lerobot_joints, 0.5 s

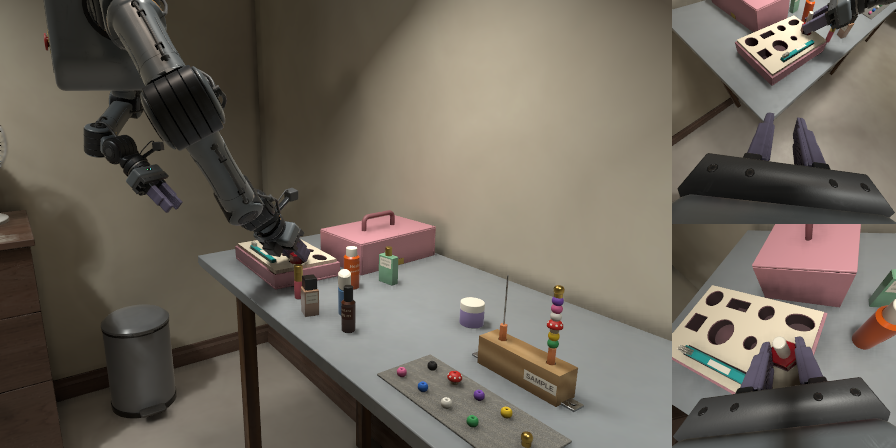R joints 8 63 -70 111 12 -19 -133, 372 -209 68, 62 42 -66, 56 -83 -1, 32. L joints 21 58 -127 136 59 -26 -172, 142 103 147, 50 -54 -68, -73 -68 0, 29. Torso joints 539. Base. Camera -67 -1310 453, 43 87 -26, 90 -44 -1
{"right_j1.pos": 7.9, "right_j2.pos": 62.5, "right_j3.pos": -69.6, "right_j4.pos": 111.2, "right_j5.pos": 11.7, "right_j6.pos": -18.9, "right_j7.pos": -133.4, "right_grip.pos": 34, "left_j1.pos": 20.9, "left_j2.pos": 57.7, "left_j3.pos": -127.2, "left_j4.pos": 135.9, "left_j5.pos": 59.2, "left_j6.pos": -26.3, "left_j7.pos": -172.5, "left_grip.pos": 31, "t1.pos": 538.5, "forward.pos": 0.0, "left.pos": 0.0, "turn_left.pos": 0.0}

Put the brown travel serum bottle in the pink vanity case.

{"right_j1.pos": 7.7, "right_j2.pos": 63.6, "right_j3.pos": -69.5, "right_j4.pos": 112.3, "right_j5.pos": 11.7, "right_j6.pos": -19.3, "right_j7.pos": -133.3, "right_grip.pos": 52, "left_j1.pos": 20.9, "left_j2.pos": 57.6, "left_j3.pos": -127.2, "left_j4.pos": 135.9, "left_j5.pos": 59.3, "left_j6.pos": -26.3, "left_j7.pos": -172.5, "left_grip.pos": 31, "t1.pos": 538.5, "forward.pos": 0.1, "left.pos": -0.1, "turn_left.pos": 0.0}
